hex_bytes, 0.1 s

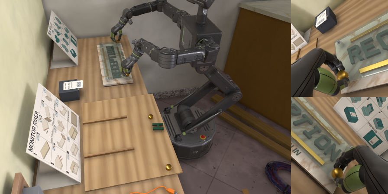R -214 921 1775, 0 100 -1, -91 0 -42, 17, tips 8 31 123, 24 61 125, 7 64 125, -10 42 56, -21 41 51. L -108 921 1316, 0 100 0, 90 0 43, 16, tips 22 -31 124, 23 -63 125, 5 -61 125, -10 -41 56, -22 -41 51. Base. Camera 984, 1 65 76, 100 -1 0

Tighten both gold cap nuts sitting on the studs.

8047FD7FE7FD80083BFAA8057E97FF8008008008008008008008008008008008008007F78018007FF83EFB87F48077FD800800800800800800800800800800800800800800800
